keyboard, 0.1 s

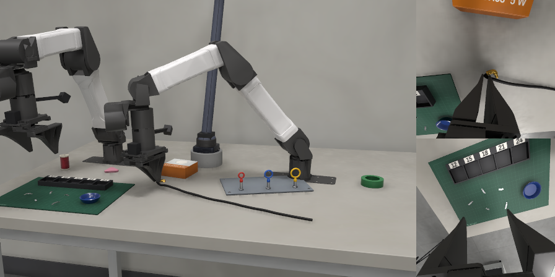R -417 275 1104, 3 100 4, 94 -2 -33, 75. L -142 375 1166, 3 100 -2, 86 -3 -51, 10. Camera 403, 0 22 97, 100 1 0

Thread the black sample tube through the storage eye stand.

L> x10
